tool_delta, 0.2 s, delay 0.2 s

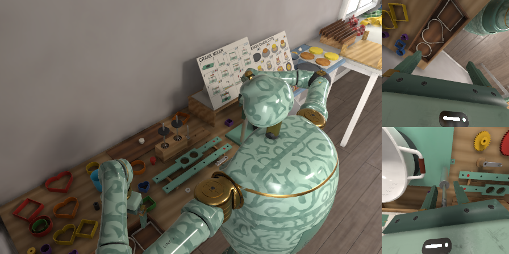R 275 916 1178, 0 100 -1, -51 -1 -86, 40. L -202 825 528, 0 100 -1, 95 0 -30, 110. Base. Camera 1943, 0 65 76, 100 0 0

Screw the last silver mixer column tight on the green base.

R501500508500500468500 L500500500 B500500500
